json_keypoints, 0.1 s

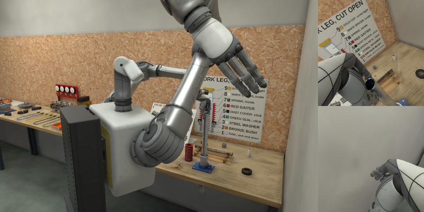R 194 -424 684, 74 -5 -67, -39 -84 -37, 104, tips 9 -10 133, 25 112 135, 7 113 135, -11 113 131. L 643 181 343, 5 -9 -99, -94 -34 -2, 13, tips 15 -30 134, 18 -69 135, 7 -49 67, -11 -47 60. Base. Camera -250 -771 741, 50 83 -26, 86 -51 0
{"right": {"points": [105.2, -418.1, 765.1, 218.0, -371.7, 707.4, 169.6, -475.9, 661.5], "thumb": [8.8, -10.0, 133.1], "index": [24.9, 112.2, 134.9], "middle": [6.5, 112.7, 135.3], "ring": [-11.4, 113.1, 131.3]}, "left": {"points": [637.0, 192.0, 462.7, 628.0, 175.2, 343.1, 659.0, 186.3, 343.8], "thumb": [15.2, -29.9, 133.7], "index": [18.3, -69.4, 135.0], "middle": [7.0, -48.7, 67.4], "ring": [-10.8, -47.1, 60.1]}, "base": [0.0, 0.0, 0.000]}

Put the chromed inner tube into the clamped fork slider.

{"right": {"points": [104.8, -418.4, 765.1, 217.7, -371.9, 707.4, 169.3, -476.1, 661.5], "thumb": [8.8, -9.9, 133.1]}, "left": {"points": [636.2, 192.2, 423.7, 633.1, 177.7, 304.2, 651.9, 184.5, 304.6], "thumb": [15.2, -69.9, 115.7], "index": [23.3, -30.3, 114.8], "middle": [7.0, -48.8, 67.4], "ring": [-10.8, -47.2, 60.1]}}
